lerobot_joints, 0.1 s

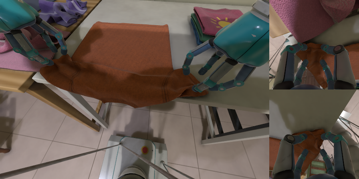R joints 66 49 -81 125 -109 70 116, 318 -121 40, -4 20 -98, -89 43 13, 51, tips 0 -32 123, 32 0 123, 0 32 123, -32 0 123. L joints 75 76 -98 124 -95 52 89, 343 278 40, -4 -19 -98, 89 44 -12, 50, tips 0 32 123, 32 0 123, 0 -32 123, -32 0 123. Torso joints 409. Base. Head 9 57. Camera 146 10 227, 53 8 -84, 15 -99 0
{"right_j1.pos": 65.7, "right_j2.pos": 49.3, "right_j3.pos": -80.6, "right_j4.pos": 125.3, "right_j5.pos": -108.8, "right_j6.pos": 69.6, "right_j7.pos": 116.1, "right_grip.pos": 40, "right_thumb_x.pos": 0.0, "right_thumb_y.pos": -32.1, "right_thumb_z.pos": 123.5, "right_index_x.pos": 32.1, "right_index_y.pos": 0.0, "right_index_z.pos": 122.7, "right_middle_x.pos": 0.0, "right_middle_y.pos": 32.4, "right_middle_z.pos": 123.4, "right_ring_x.pos": -32.0, "right_ring_y.pos": 0.0, "right_ring_z.pos": 123.1, "left_j1.pos": 75.1, "left_j2.pos": 75.9, "left_j3.pos": -98.4, "left_j4.pos": 124.2, "left_j5.pos": -95.4, "left_j6.pos": 51.8, "left_j7.pos": 88.7, "left_grip.pos": 40, "left_thumb_x.pos": 0.0, "left_thumb_y.pos": 31.8, "left_thumb_z.pos": 123.1, "left_index_x.pos": 32.0, "left_index_y.pos": 0.0, "left_index_z.pos": 122.9, "left_middle_x.pos": 0.0, "left_middle_y.pos": -31.6, "left_middle_z.pos": 123.4, "left_ring_x.pos": -32.3, "left_ring_y.pos": 0.0, "left_ring_z.pos": 123.2, "t1.pos": 409.0, "forward.pos": 0.0, "left.pos": 0.0, "turn_left.pos": 0.0, "pan.pos": 8.6, "tilt.pos": 57.4}

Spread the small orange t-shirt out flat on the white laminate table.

{"right_j1.pos": 67.0, "right_j2.pos": 50.2, "right_j3.pos": -79.3, "right_j4.pos": 127.2, "right_j5.pos": -106.9, "right_j6.pos": 70.9, "right_j7.pos": 117.0, "right_grip.pos": 41, "right_thumb_x.pos": 0.0, "right_thumb_y.pos": -32.1, "right_thumb_z.pos": 122.6, "right_index_x.pos": 32.8, "right_index_y.pos": 0.0, "right_index_z.pos": 123.6, "right_middle_x.pos": 0.0, "right_middle_y.pos": 32.3, "right_middle_z.pos": 123.5, "right_ring_x.pos": -32.5, "right_ring_y.pos": 0.0, "right_ring_z.pos": 123.4, "left_j1.pos": 77.1, "left_j2.pos": 77.5, "left_j3.pos": -97.1, "left_j4.pos": 126.0, "left_j5.pos": -93.4, "left_j6.pos": 53.9, "left_j7.pos": 89.5, "left_grip.pos": 40, "left_thumb_x.pos": 0.0, "left_thumb_y.pos": 32.1, "left_thumb_z.pos": 123.0, "left_index_x.pos": 32.7, "left_index_y.pos": 0.0, "left_index_z.pos": 123.3, "left_middle_x.pos": 0.0, "left_middle_y.pos": -31.5, "left_middle_z.pos": 123.4, "left_ring_x.pos": -32.7, "left_ring_y.pos": 0.0, "left_ring_z.pos": 123.6, "t1.pos": 409.0, "forward.pos": 0.1, "left.pos": 0.0, "turn_left.pos": 0.0, "pan.pos": 8.6, "tilt.pos": 57.4}
